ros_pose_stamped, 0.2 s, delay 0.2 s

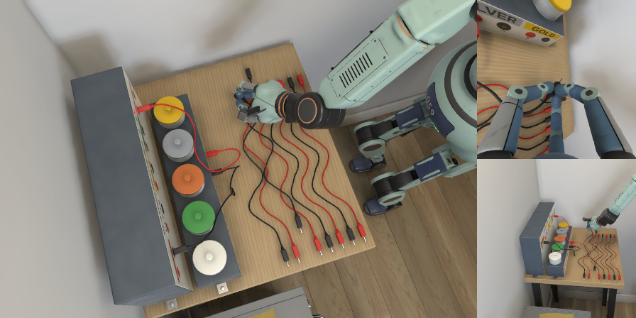R 570 -87 107, 50 -59 -64, -45 -80 39, 6, tips 0 -13 145, 5 3 142, -12 7 145. Camera 668 385 1026, -6 -33 -94, -97 22 -2
pose: {position: {x: 0.5701, y: -0.0867, z: 0.1068}, orientation: {x: 0.892, y: -0.155, z: 0.326, w: 0.273}}
gripper: {position: 0.0059}
thumb: {thumb_x: 0.0000, thumb_y: -0.0132, thumb_z: 0.1454}
index: {index_x: 0.0049, index_y: 0.0028, index_z: 0.1421}
middle: {middle_x: -0.0122, middle_y: 0.0069, middle_z: 0.1454}

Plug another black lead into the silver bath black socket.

pose: {position: {x: 0.5794, y: -0.0615, z: 0.1032}, orientation: {x: 0.904, y: 0.035, z: 0.379, w: 0.195}}
gripper: {position: 0.0000}
thumb: {thumb_x: 0.0000, thumb_y: -0.0079, thumb_z: 0.1434}
index: {index_x: 0.0047, index_y: 0.0030, index_z: 0.1420}
middle: {middle_x: -0.0069, middle_y: -0.0005, middle_z: 0.1413}
